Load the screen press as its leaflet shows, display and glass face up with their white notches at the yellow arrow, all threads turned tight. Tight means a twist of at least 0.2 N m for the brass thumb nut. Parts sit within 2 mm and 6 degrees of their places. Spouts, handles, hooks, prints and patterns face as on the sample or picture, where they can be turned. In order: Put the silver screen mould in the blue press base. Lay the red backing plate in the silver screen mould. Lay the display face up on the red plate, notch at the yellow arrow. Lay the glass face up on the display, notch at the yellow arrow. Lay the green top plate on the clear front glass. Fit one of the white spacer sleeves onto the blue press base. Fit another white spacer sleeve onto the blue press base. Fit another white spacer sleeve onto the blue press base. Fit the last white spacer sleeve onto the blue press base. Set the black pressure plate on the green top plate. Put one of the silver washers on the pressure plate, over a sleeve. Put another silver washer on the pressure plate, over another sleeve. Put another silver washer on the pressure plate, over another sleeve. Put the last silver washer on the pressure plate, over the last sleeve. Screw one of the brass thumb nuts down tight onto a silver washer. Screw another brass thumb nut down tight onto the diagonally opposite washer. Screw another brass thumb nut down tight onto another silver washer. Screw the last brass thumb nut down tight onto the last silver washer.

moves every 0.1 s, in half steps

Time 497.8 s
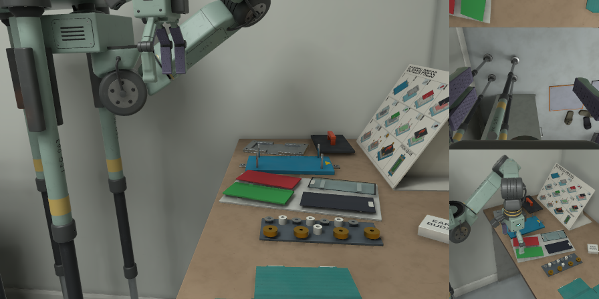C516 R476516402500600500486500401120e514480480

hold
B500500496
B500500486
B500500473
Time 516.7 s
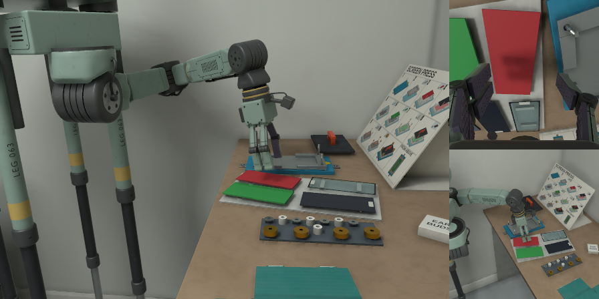C516 R526572455521597490546499589080e457529530

R488502472494510495500
R495504486496506498500
hold
R500502500500500500500
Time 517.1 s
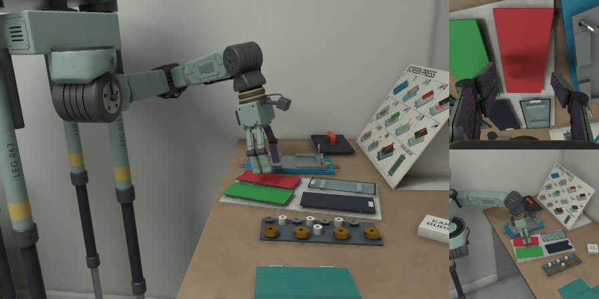C516 R525572452523597487549500587072e456531530

R500500500
hold
R500504500
R500514500
R500522500
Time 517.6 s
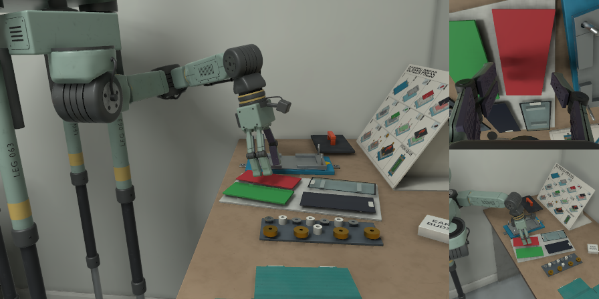C516 R525574452523597487549500587072e456531530

R500526500
R500524500
R500518500
R500512500
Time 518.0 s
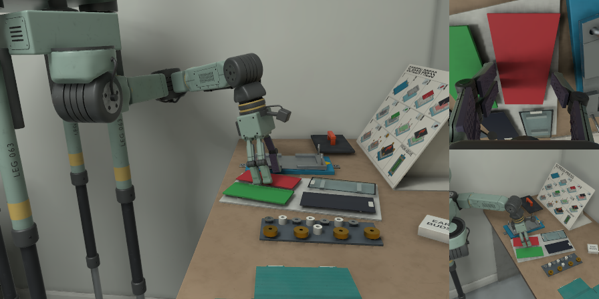C516 R525579452522597487549500587072e456534530

R500506500
hold
R500502500
R500500500500500500490
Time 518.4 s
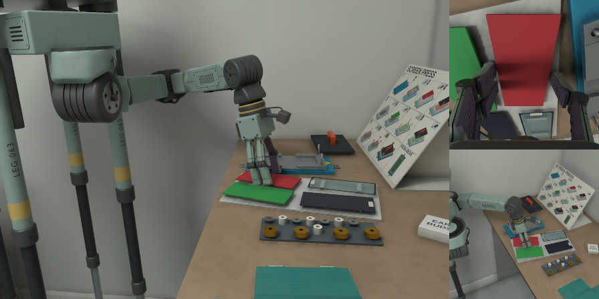C516 R525580452523597487549500587072e456534530

R500500500
hold
hold
hold
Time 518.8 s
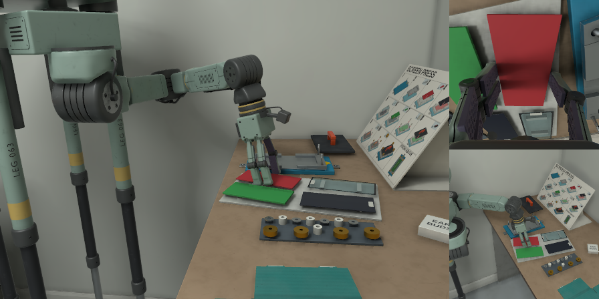C516 R525579452523597487549500587066e456534530

R500500500500500500493
R500500500500500500504
hold
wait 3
R501488502
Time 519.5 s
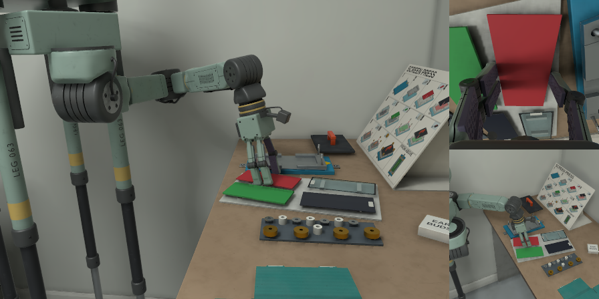C516 R525579452522597487549500587066e455534530

R503474505500498500500
R509450516500492500500
R516434528500486500500
R529426550500478500500
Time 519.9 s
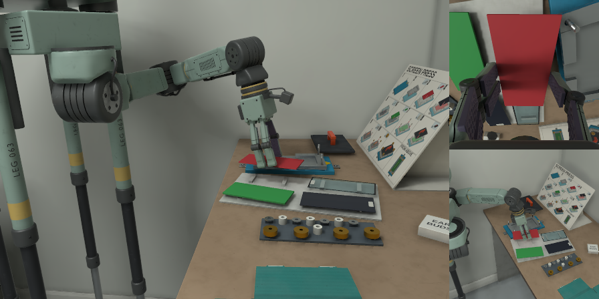C516 R527567456524597489542500591066e455529530

R541430571501472502500
R549450585500466500500
R550476587500466500500
R544508574502474499500
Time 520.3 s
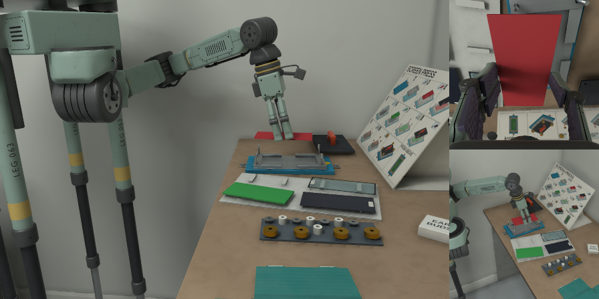C516 R538559474525597494520501598066e453523531

R532536558502482499500e494520502
R519560535502490499500e495540503
R509570516e495542503
R502558503
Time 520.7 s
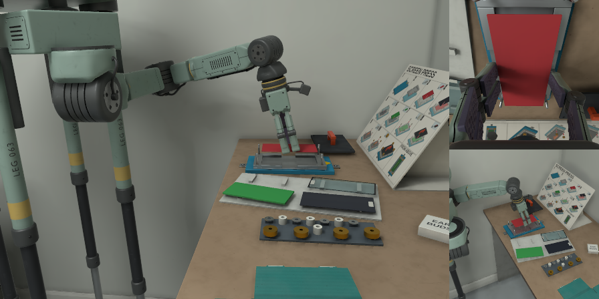C516 R541571481525597496513500599066e452529531

R500540500
R500516500
hold
hold
hold
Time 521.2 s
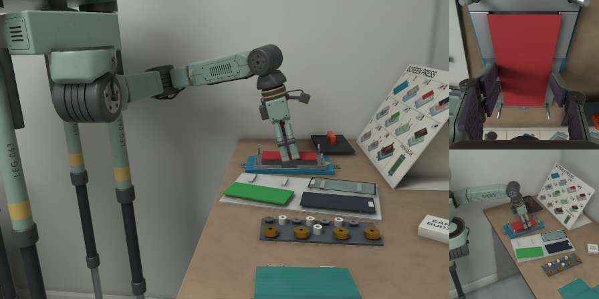C516 R541575481525597497514500599066e451532531

R500504500
R499508498
R499510498
R500508500
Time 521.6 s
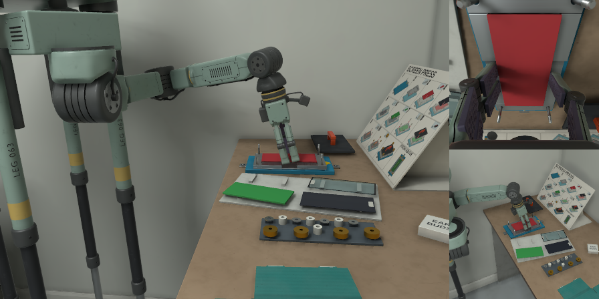C516 R541576481525597496514500599066e451532531

R500506500
R500506500
R500506500
R500506500
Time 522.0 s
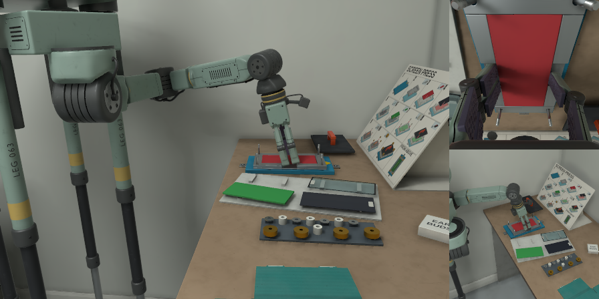C516 R541578481526597496513500599066e451533531

hold
hold
R500502500500500500510
R500502500500500500509
hold
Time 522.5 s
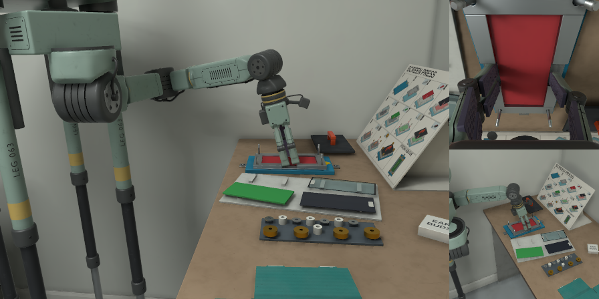C516 R541578481525597496513501599071e451533531

hold
R502496496
R504488488
R509482467500502500500
